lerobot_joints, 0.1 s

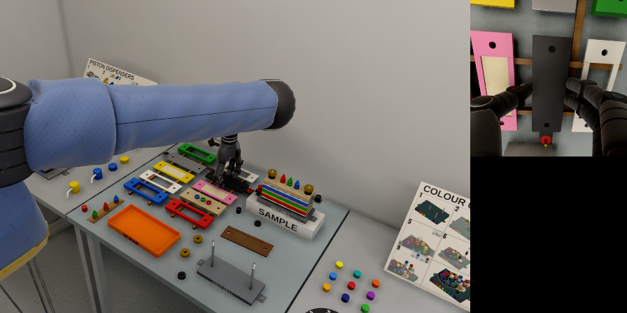R joints 80 21 -107 68 -66 -2 138, 895 -131 26, 2 1 -100, 100 1 2, 51, tips 0 -37 177, 15 37 178, -15 37 178. Torso joints 903. Base. Camera -131 -750 948, 72 41 -56, 54 -84 7
{"j1.pos": 80.1, "j2.pos": 21.1, "j3.pos": -107.3, "j4.pos": 68.4, "j5.pos": -66.0, "j6.pos": -2.3, "j7.pos": 138.1, "grip.pos": 34, "thumb_x.pos": 0.0, "thumb_y.pos": -36.5, "thumb_z.pos": 176.5, "index_x.pos": 15.2, "index_y.pos": 37.3, "index_z.pos": 178.3, "middle_x.pos": -15.2, "middle_y.pos": 37.4, "middle_z.pos": 178.1, "t1.pos": 902.7, "forward.pos": 0.0, "left.pos": 0.0, "turn_left.pos": 0.0}

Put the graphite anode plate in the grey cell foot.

{"j1.pos": 80.2, "j2.pos": 21.1, "j3.pos": -107.2, "j4.pos": 68.4, "j5.pos": -66.3, "j6.pos": -2.1, "j7.pos": 138.1, "grip.pos": 23, "thumb_x.pos": 0.0, "thumb_y.pos": -20.3, "thumb_z.pos": 172.5, "index_x.pos": 15.2, "index_y.pos": 22.2, "index_z.pos": 175.3, "middle_x.pos": -15.2, "middle_y.pos": 23.3, "middle_z.pos": 175.0, "t1.pos": 902.7, "forward.pos": 0.0, "left.pos": 0.0, "turn_left.pos": 0.0}
